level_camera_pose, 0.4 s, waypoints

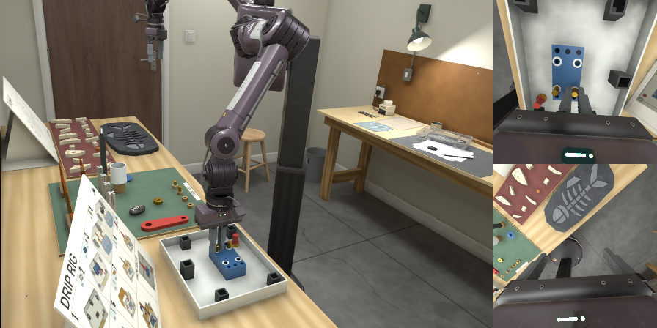R -362 262 1705, 0 100 0, 12 0 99, 110. L -30 595 853, 0 100 0, -88 0 -48, 10. Base. Camera 655, 3 39 92, 100 -8 0
R409565676500600500512500599110 L492649463500600500412500452010 B500500500

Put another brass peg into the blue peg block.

L493649463500600500412500452024
